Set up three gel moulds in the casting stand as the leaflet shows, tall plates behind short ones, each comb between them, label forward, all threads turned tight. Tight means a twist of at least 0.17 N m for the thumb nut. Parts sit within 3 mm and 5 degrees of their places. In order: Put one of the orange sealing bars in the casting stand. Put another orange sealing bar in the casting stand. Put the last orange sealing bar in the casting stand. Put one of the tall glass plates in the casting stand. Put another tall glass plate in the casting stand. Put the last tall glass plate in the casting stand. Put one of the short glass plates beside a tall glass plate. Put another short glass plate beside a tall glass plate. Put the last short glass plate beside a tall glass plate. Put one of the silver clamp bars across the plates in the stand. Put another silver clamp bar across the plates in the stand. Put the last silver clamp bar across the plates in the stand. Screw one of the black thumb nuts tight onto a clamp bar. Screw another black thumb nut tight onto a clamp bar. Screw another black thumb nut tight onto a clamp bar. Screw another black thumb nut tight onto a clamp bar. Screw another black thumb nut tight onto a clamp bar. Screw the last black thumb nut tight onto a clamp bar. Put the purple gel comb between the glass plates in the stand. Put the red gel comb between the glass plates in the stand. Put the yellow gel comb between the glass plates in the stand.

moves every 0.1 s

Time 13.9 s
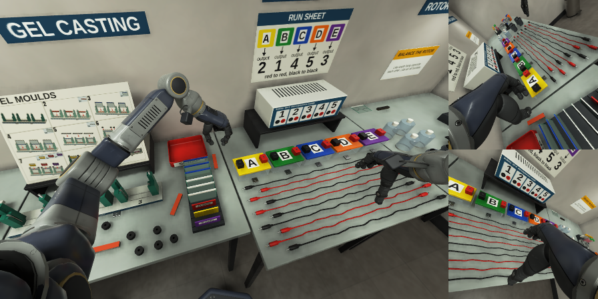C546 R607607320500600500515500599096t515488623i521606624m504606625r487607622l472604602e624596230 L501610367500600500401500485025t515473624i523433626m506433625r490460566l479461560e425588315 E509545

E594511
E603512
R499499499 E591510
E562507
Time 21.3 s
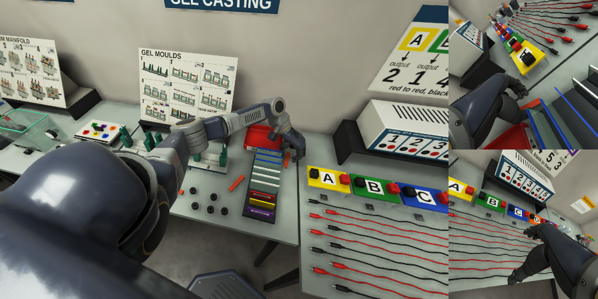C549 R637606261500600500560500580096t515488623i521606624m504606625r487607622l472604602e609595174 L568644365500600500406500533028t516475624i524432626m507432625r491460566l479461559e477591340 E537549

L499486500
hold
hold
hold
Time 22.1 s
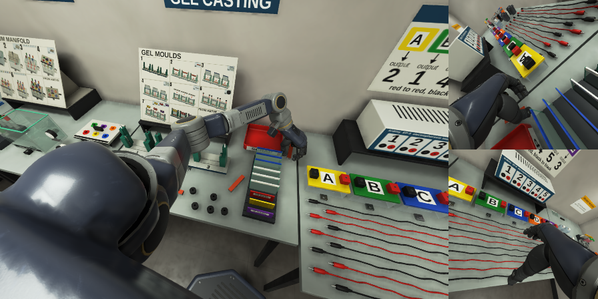C549 R637606261500600500560500580096t515488623i521606624m504606625r487607622l472604602e609595174 L568642365500600500408500538025t515474624i524433625m507433625r491460566l479461559e478590340 E537549

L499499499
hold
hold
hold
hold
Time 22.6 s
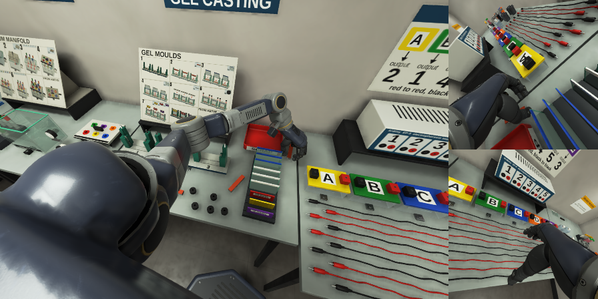C549 R637606261500600500560500580096t515488623i521606624m504606625r487607622l472604602e609595174 L568642365500600500408500538025t515473624i524433625m507433625r491460566l479461559e478590340 E537549

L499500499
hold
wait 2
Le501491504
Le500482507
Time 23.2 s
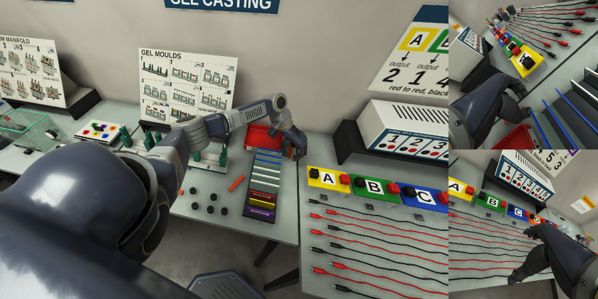C549 R637606261500600500560500580096t515488623i521606624m504606625r487607622l472604602e609595174 L568642364500600500408500539025t515473624i524433625m507433625r491460566l479461559e478588341 E537549

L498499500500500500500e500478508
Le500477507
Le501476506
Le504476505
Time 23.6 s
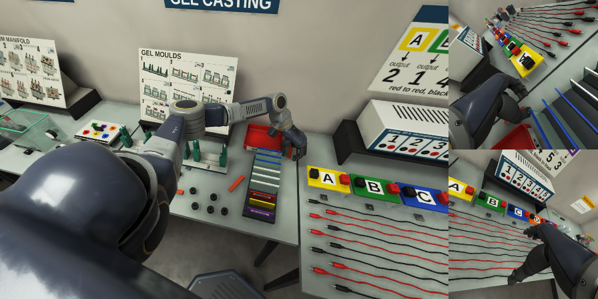C549 R637606261500600500560500580096t515488623i521606624m504606625r487607622l472604602e609595173 L568642365500600500408500538025t515473624i524433625m507433625r491460566l479461559e477578344 E537549

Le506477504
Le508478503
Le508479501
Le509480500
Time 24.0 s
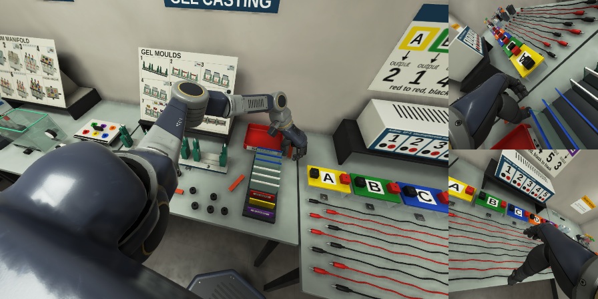C549 R637606261500600500560500580096t515488623i521606624m504606625r487607622l472604602e609595174 L568642365500600500408500539025t515473624i524433625m507433625r491460566l479461559e479567345 E537549

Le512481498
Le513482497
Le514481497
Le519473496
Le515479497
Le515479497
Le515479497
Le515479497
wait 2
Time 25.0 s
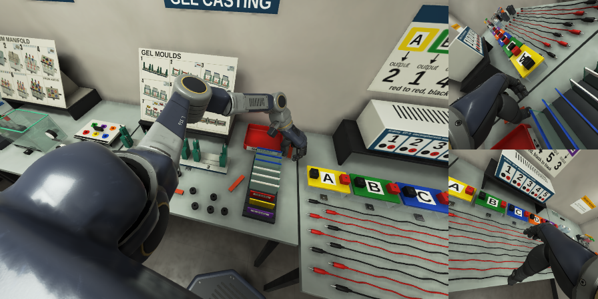C549 R637606261500600500560500580096t515488623i521606624m504606625r487607622l472604602e609595173 L568642365500600500408500538025t515473624i524433625m507433625r491460566l479461559e480565345 E537549

L506499511e514511497
L513499523e527519492
L514500525e534517488
L513499523500499500500
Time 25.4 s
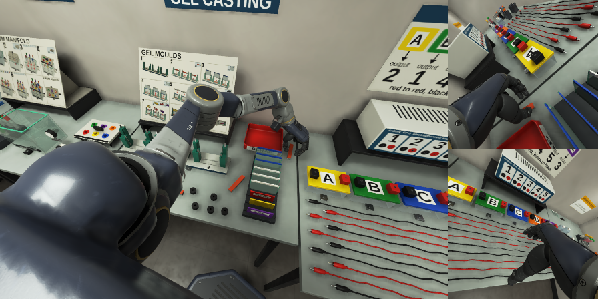C549 R637606261500600500560500580096t515488623i521606624m504606625r487607622l472604602e609595173 L572642373500600500408500538025t515473624i524433625m507433625r491460566l479461559e490570342 E537549

L508498515
L502498505
L498499501
hold
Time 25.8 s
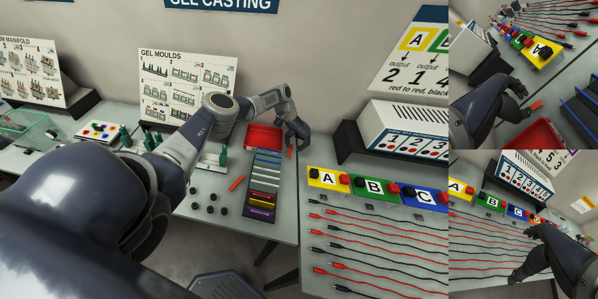C549 R637606260500600500560500580096t515488623i521606624m504606625r487607622l472604602e609595174 L574642377500600500407500538025t515473624i524433625m507433625r491460566l479461559e497572339 E537549

hold
L498506501
L497514504
L497519503
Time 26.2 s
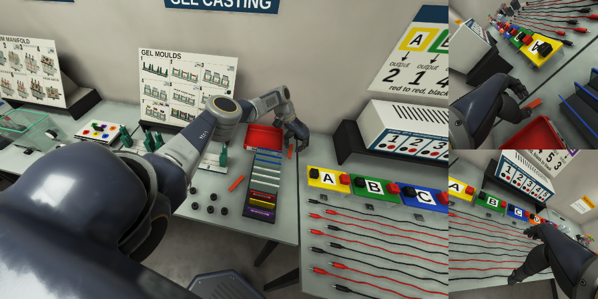C549 R637606261500600500560500580096t515488623i521606624m504606625r487607622l472604602e609595173 L574645378500600500407500538025t515473624i524433625m507433625r491460566l479461559e500575338 E537549

L497519499501500499500t500499500m500502500
L497513497t500496500i500504500m500505500
Lm500505500
Lt500496500i500504500m500505500
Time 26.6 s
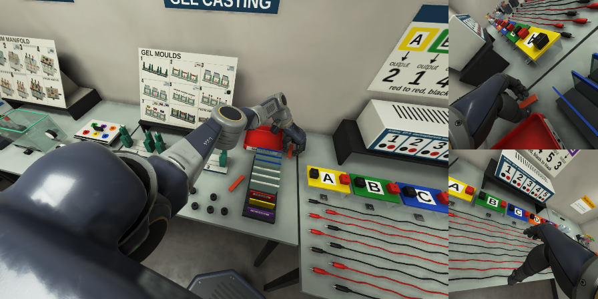C549 R637606260500600500560500580096t515488623i521606624m504606625r487607622l472604602e609595173 L574651378501600501407500538019t515470624i524436625m507437625r491460566l479461559e502579336 E537549

Lt500496500i500504500m500505500
Li500504500m500505500
Lt500496500i500504500m500506500
Lt500496500i500504500m500506499
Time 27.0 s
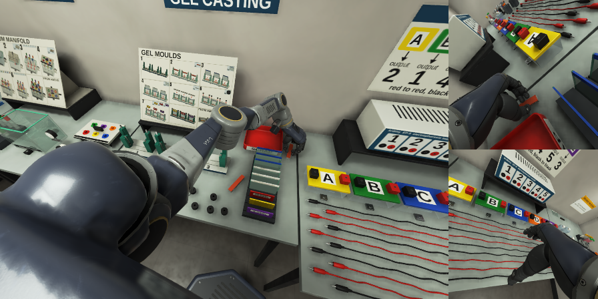C549 R637606260500600500560500580096t515488623i521606624m504606625r487607622l472604602e609595173 L574651378501600501407500538009t516466624i524441625m507444626r491460566l479461559e502579336 E537549

Lt499496500i500504500m500506499
Lt499496500i499505500m500504500
Lt500506500i499493500m500489500
Lt500511499i500488500m500481500
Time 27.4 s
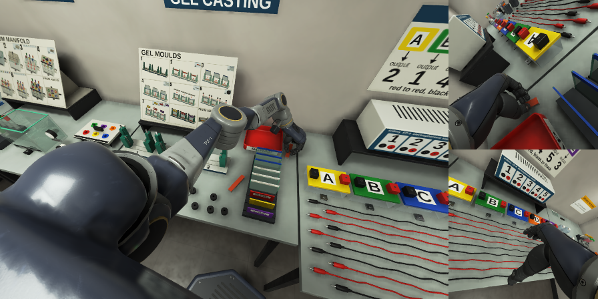C549 R637606260500600500560500580096t515488623i521606624m504606625r487607622l472604602e609595174 L574651378501600501407500538005t515464625i524444625m507446626r491460566l479461559e502579336 E537549

Li500489500m499485499
Lt500505500m500495500
Lm500501500
Lm500502500
hold
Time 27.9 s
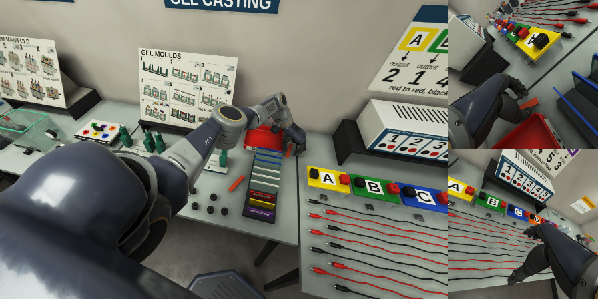C549 R637606260500600500560500580096t515488623i521606624m504606625r487607622l472604602e609595174 L574651378501600501407500538025t515473624i524433625m506433625r491460566l479461559e502579336 E537549

L498498499t500500501
L498496499
L498491498
L498487498t500500499
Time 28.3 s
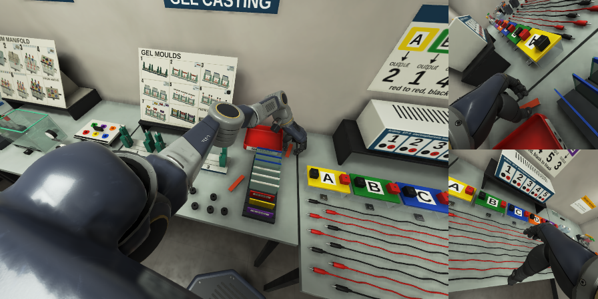C549 R637606260500600500560500580096t515488623i521606624m504606625r487607622l472604602e609595173 L574648378501600501407500538025t515473625i524433625m506433625r491460566l479461559e500578337 E537549

L498485499
L498487499
hold
hold
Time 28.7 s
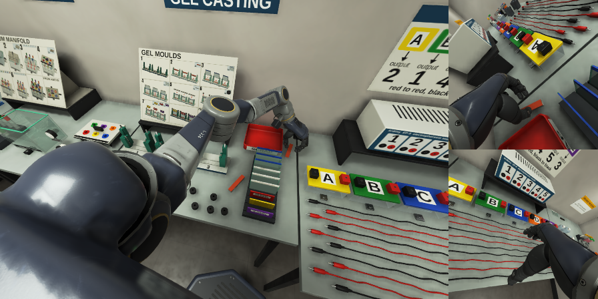C549 R637606260500600500560500580096t515488623i521606624m504606625r487607622l472604602e609595174 L574645378501600501407500538025t515474624i524433625m506433625r491460566l479461559e498575339 E537549

L498499499
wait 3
L498499498
hold
L498499498
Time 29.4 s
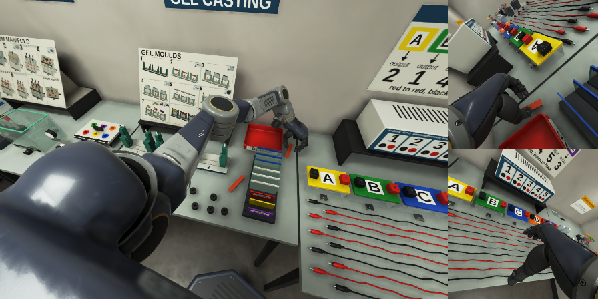C549 R637606260500600500560500580096t515488623i521606624m504606625r487607622l472604602e609595173 L574644378501600501407500538025t515474624i524433625m506433625r491460566l479461559e497574339 E537549

L498499498
hold
hold
L498499498500499500500 B500501499
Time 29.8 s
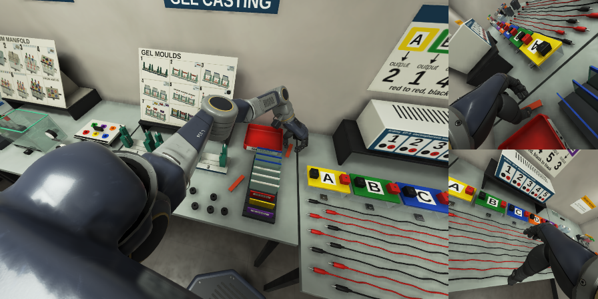C549 R637606260500600500560500580096t515488623i521606624m504606625r487607622l472604602e609595173 L574644378501600501407500538025t515474624i524433625m506433625r491460566l479461559e497574339 E537549

L497499497 B501503498
L496499497500499500500 B502505495
L495499497500499500500 B503508493
L494500495500498500500 B504510492
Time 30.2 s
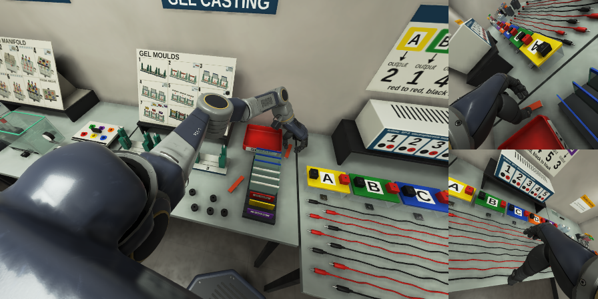C549 R637606261500600500560500580096t515488623i521606624m504606625r487607622l472604602e609595174 L573644377500600501407500536025t515474624i524433625m506433625r491460566l479461559e493574341 E537549

L493500495500498500500 B505511490
L493499494500498500500 B505512489
L494499493500498500500 B505513488
L493499493500498500500 B506514488
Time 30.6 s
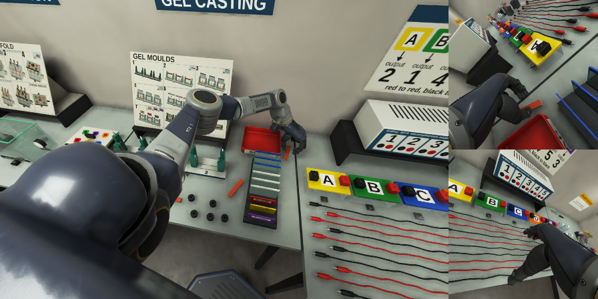C549 R637606261500600500560500580096t515488623i521606624m504606625r487607622l472604602e609595173 L570644374500600501406500533025t515474624i524433625m506433625r491460566l479461559e486572343 E537549

L493499493500497500500 B506513488
L494499494e489494502 B506513488
L495500494500498500500e491494501 B505512489
L496499494500498500500e493497501 B504510490
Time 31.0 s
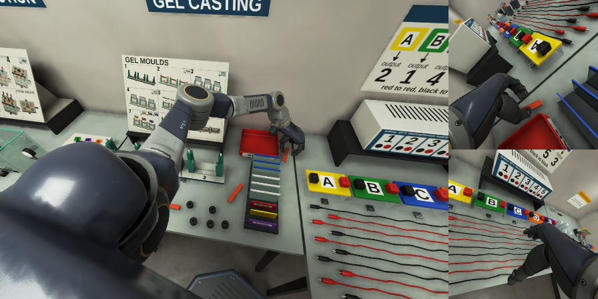C549 R637606260500600500560500580096t515488623i521606624m504606625r487607622l472604602e609595173 L568644372500600501404500529025t515474624i524433625m506433625r491460566l479461559e481570344 E537549

L496499494500499500500e496497501 B503508492
L497499495500499499500e496500501 B503507494
L498499497 B502505496
L498500499500499500500
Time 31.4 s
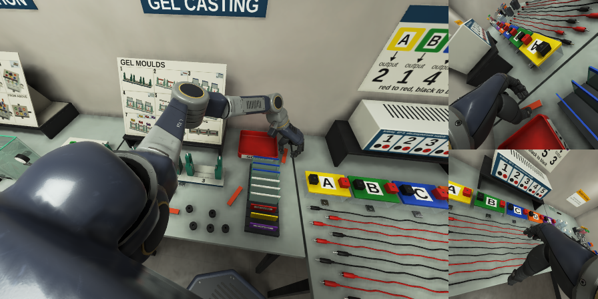C549 R637606260500600500560500580096t515488623i521606624m504606625r487607622l472604602e609595173 L567644370501600501404500528025t515474624i524433625m506433625r491460566l479461559e479569345 E537549

hold
hold
hold
Le500508499
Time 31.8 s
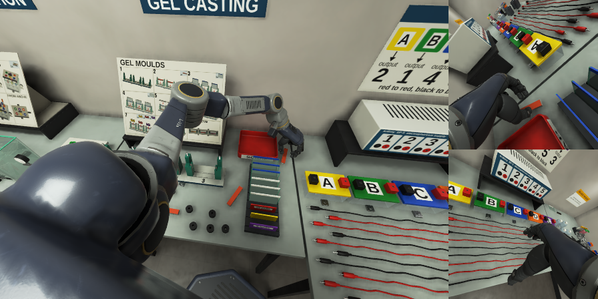C549 R637606261500600500560500580096t515488623i521606624m504606625r487607622l472604602e609595174 L567644370500600501404500527025t515474624i524433625m506433625r491460566l479461559e478569345 E537549

Le497516498
Le498519498
Le498520497
Le499521496
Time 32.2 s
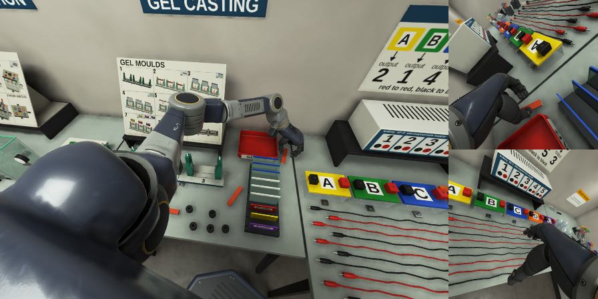C549 R637606260500600500560500580096t515488623i521606624m504606625r487607622l472604602e609595173 L567644370500600501404500527025t515474624i524433625m506433625r491460566l479461559e477576344 E537549

Le500520495
Le502518495
Le502515495
hold
